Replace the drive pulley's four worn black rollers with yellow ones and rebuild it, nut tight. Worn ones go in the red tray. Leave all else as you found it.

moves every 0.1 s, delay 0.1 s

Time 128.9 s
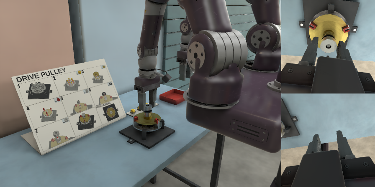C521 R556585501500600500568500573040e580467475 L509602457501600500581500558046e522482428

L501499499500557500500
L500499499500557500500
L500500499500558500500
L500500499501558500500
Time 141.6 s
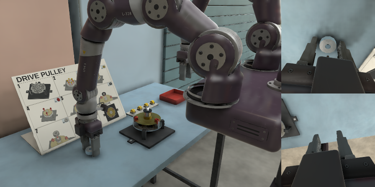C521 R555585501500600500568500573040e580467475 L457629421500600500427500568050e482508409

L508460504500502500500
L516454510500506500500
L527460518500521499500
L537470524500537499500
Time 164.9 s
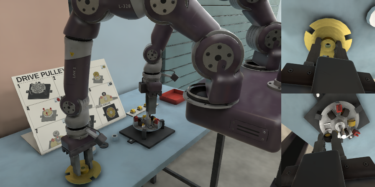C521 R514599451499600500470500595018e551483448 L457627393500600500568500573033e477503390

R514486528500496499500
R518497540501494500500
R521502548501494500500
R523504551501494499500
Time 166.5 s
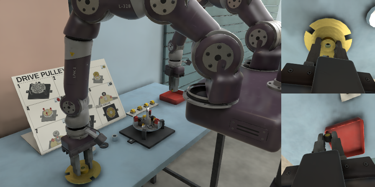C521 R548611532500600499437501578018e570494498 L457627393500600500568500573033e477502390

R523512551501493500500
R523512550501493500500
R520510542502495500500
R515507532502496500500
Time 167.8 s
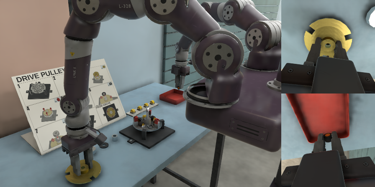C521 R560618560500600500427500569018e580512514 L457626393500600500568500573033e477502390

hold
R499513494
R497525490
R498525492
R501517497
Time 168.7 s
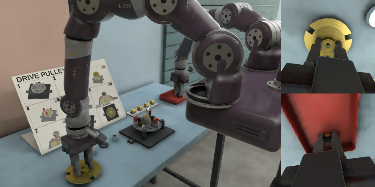C521 R559628557500600500427500569018e579519514 L457626393500600500568500573033e477502390

R501500500500500500510
hold
hold
hold
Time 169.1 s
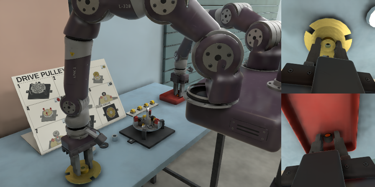C521 R559629557500600500427500569028e579519514 L457627393500600500568500573033e477502390

hold
hold
hold
R501487499
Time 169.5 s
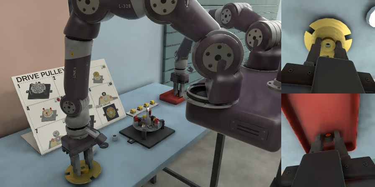C521 R559628557500600500427500569028e579519514 L457626393500600500568500573033e477502390

R500475498
R494472494
R486474489
R474485482
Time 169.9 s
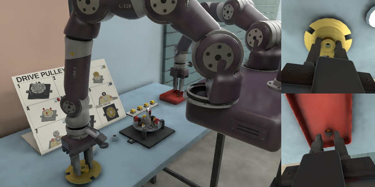C521 R556617555500600500427500569028e577509511 L457626393500600500568500573033e477502390

R464496475
R458501470
R455503467
R454503466
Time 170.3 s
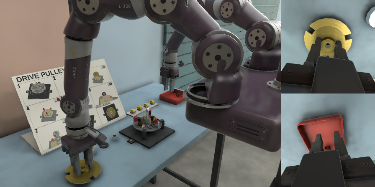C521 R538617543501600500427500569028e566509504 L457627393500600500568500573033e477502390

R455502467
R462502472
R471502478
R484501488
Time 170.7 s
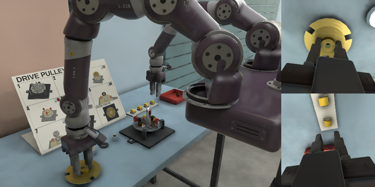C521 R521619530501600500427500569028e556511496 L457627393500600500568500573033e477502390

hold
hold
hold
hold
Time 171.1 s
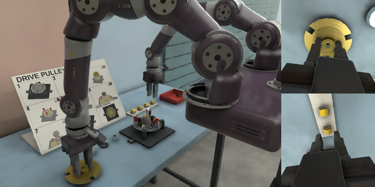C521 R519619530500600500427500569028e555512496 L457626393500600500568500573033e477502390

hold
hold
R502499500
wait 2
R501499500
hold
R501504499
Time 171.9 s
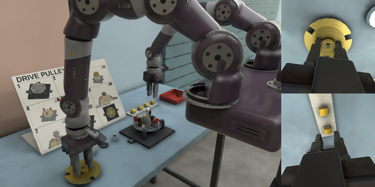C521 R519619530500600500427500569028e555511496 L457627393500600500568500573033e477502390

R501514499
R501520499500499500500
R502519499
R502513499
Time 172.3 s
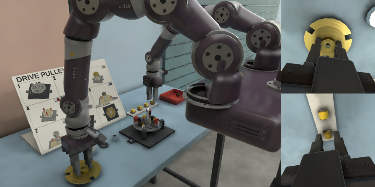C521 R519625529501600500427501568028e554516496 L457627393500600500568500573033e477502390

R501505500
hold
hold
R502499500500500501488
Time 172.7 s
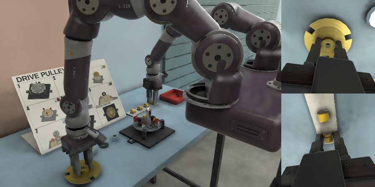C521 R519628529500600500427500568028e554519497 L457627393500600500568500573033e477502390

hold
hold
R501499500500500500500
hold
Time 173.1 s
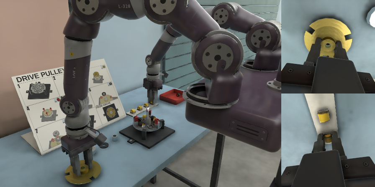C521 R520628529500600500427500568020e554519497 L457627393500600500568500573033e477502390

hold
R501495500
R501491500
R501484500
R501476500500500500490
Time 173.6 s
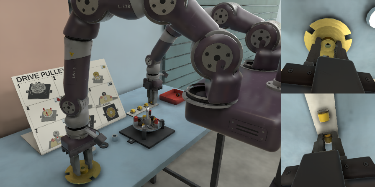C521 R519627529500600500427500568019e555516497 L456627393500600500568500573033e478502390

R503478498500500500500
R502481498
R500479490500502500500
R499476478499503499500
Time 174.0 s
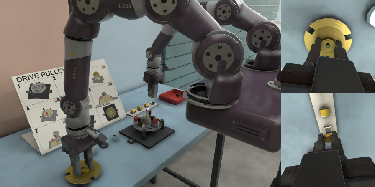C521 R520618529499600500427499568018e555510496 L457626393500600500568500573033e477502390

R499477463499505499500
R498481452500506500500
R498482446499507500500
R498482445499507500500
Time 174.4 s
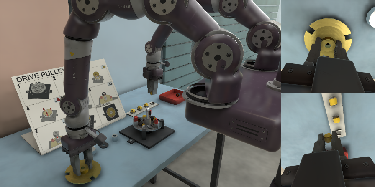C521 R518609514500600501432499573018e555498486 L457627393500600500568500573033e477502390

R497482445499507500500
R497483446498507499500
R498484444498508499500 L501498500
R498485444499508500500
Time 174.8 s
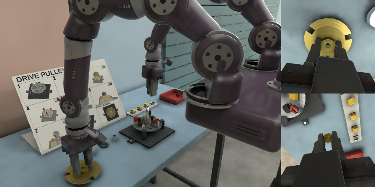C521 R516601490500600501441499580018e554487472 L457627393500600500568500573033e477503390

R497489444499511500500
R498493444499514500500
R498496447499515500500
R498501453498514500500
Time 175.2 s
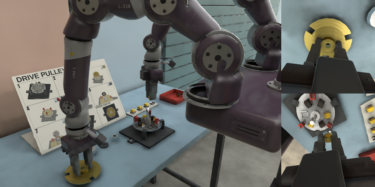C521 R514596466500600501455499589018e554481456 L457627393500600500568500573033e477503390

R499512465498510500500
R499522478499506500500
R500526490499503501500
R502528497
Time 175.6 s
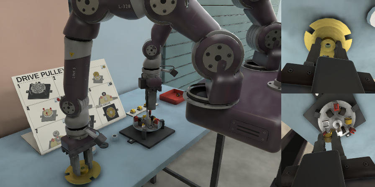C521 R513601450501600500470500595018e551484448 L457627393500600500568500573033e477503390

R502526500
R502522500
R501513500
hold
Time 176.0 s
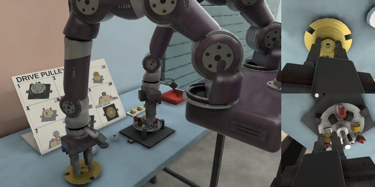C521 R513612449500600500471500596018e546493448 L457627393500600500568500573033e477502390

hold
R502499500
R502500500
R501502500
R501504500500501500500
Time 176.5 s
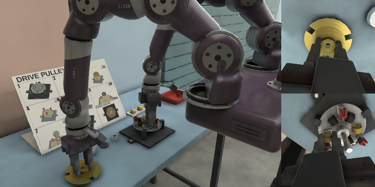C521 R513614449500600500471500596018e545494448 L457627393500600500568500573033e477502390

R501506500
R502507500
R502504500
hold
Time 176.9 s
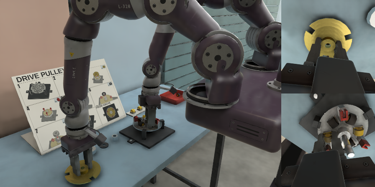C521 R513617449500600500471500596018e544496448 L457627393500600500568500573033e477502390

hold
R502500500
R501502500500500500510
R501502499500500500506
hold
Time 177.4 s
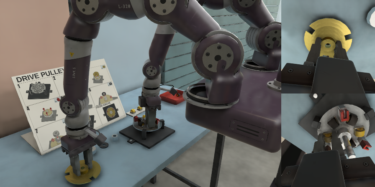C521 R513617449500600500471500596025e544497448 L457627393500600500568500573033e477502390

hold
hold
hold
hold
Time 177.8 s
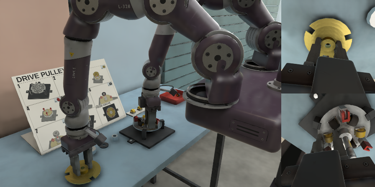C521 R513618449500600500471500596024e544497447 L457627393500600500568500573033e477503390

hold
R502487500
R502473500
R502463500
R501459500500499500500
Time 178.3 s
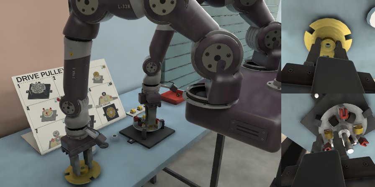C521 R513610449500600500471500596024e548489447 L457627393500600500568500573033e477503390

R499468502500494500500
R495479506500487499500
R492489510501476499500
R489496512501466500500
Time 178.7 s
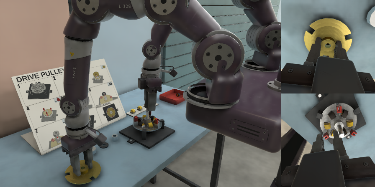C521 R511598451500600500457500590024e551483448 L457627393500600500568500573033e477503390

R485499514500459500500
R483500517500455500500
R485501516500458500500
R488500513500464501500
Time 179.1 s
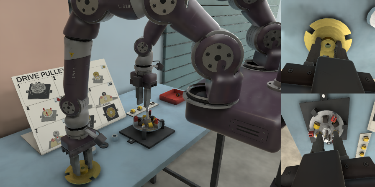C521 R505598456500600500416501554024e549486451 L457627393500600500568500573033e477502390

R493499507501479501500
R499499502
hold
R502499500500500500500
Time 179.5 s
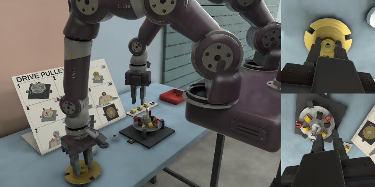C521 R501598460500600500403500523024e547488453 L457627393500600500568500573033e477502390

hold
hold
R501513500
R501526500
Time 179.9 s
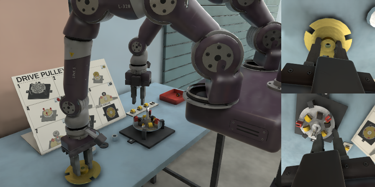C521 R501598460501600500403501523024e547488453 L457627393500600500568500573033e477502390

R501530500
R502528500500500501500
R502523499
R502518499
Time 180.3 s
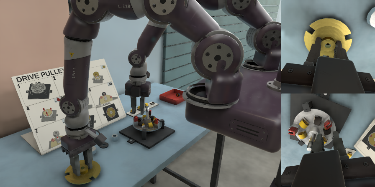C521 R501612460501600500403501523024e542499454 L457627393500600500568500573033e477502390

R501509500
hold
hold
R502504500
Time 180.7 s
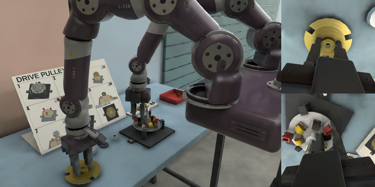C521 R501616460500600500403500523024e541501454 L457627393500600500568500573033e477502390

R502508500
R501505500
hold
R501499500
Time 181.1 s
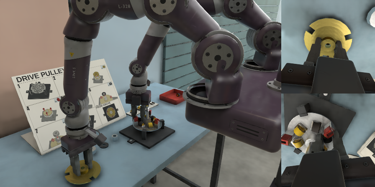C521 R501618460500600500403500523025e540503454 L457627393500600500568500573033e477502390

hold
R501499500500500500492
R502499500
R501499500
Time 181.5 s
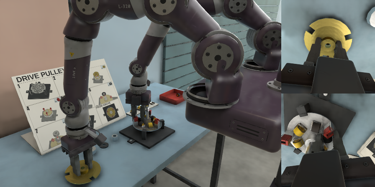C521 R502618460501600500403501523020e540503454 L457627393500600500568500573033e477502390

R501499500500500501500
hold
hold
hold
hold
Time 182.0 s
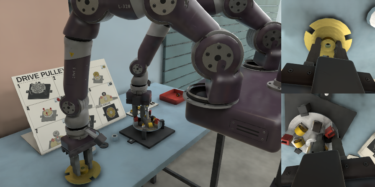C521 R502618460500600500403500523020e540503454 L457627393500600500568500573033e477503390

R501495500
R501490500
R501483500
R501474500500500500490
R504464500
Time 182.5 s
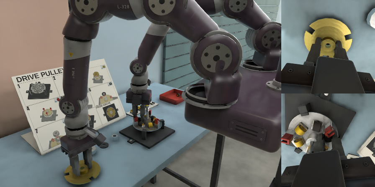C521 R501614460499600500403499523019e542498454 L456627393500600500568500573033e477502390

R504459501
R506463507500501499500
R510474515500503499500
R517487527500505500500
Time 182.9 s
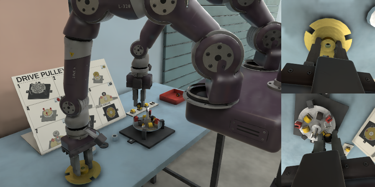C521 R503598462500600500403500524018e549486455 L457627393500600500568500573033e477503390

R523497538500506500500
R527502545500507499500
R529504547500507499500
R530507548501507500500
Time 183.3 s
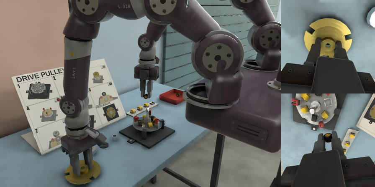C521 R511597476500600499405500532018e553484463 L457627393500600500568500573033e477503390

R529510548501508500500
R529512548501508499500
R529514548501508499500
R529514548501508500500
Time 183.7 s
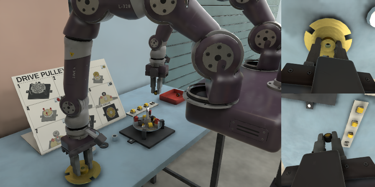C521 R525602500500600499410500544018e559488480 L457627393500600500568500573033e477503390

R529514548501507500500
R529514547501507500500
R529514548501508500500
R529514548501508499500
